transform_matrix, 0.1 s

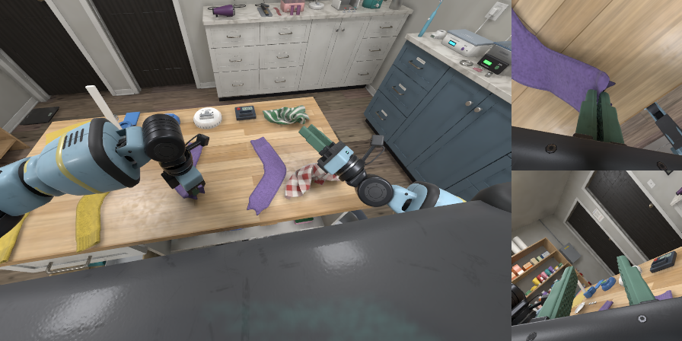R 468 -210 1054, 82 53 23, 57 -67 -48, 50. L 421 120 926, 1 0 -100, -83 -56 -1, 3. Base. Head -10 55. Camera 140 -12 1381, 57 -10 -82, -17 -99 0
right matrix: 0.101 0.567 0.818 0.468 -0.527 -0.667 0.527 -0.210 0.844 -0.484 0.231 1.054; gripper: 0.050
left matrix: 0.557 -0.830 0.009 0.421 -0.830 -0.557 0.004 0.120 0.002 -0.010 -1.000 0.926; gripper: 0.003
base: 0.000 0.000 0.000
head: -0.172 0.958

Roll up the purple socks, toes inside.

right matrix: 0.099 0.564 0.820 0.468 -0.527 -0.669 0.524 -0.213 0.844 -0.484 0.231 1.054
left matrix: 0.557 -0.831 0.009 0.422 -0.831 -0.557 0.004 0.121 0.002 -0.010 -1.000 0.929; gripper: 0.001
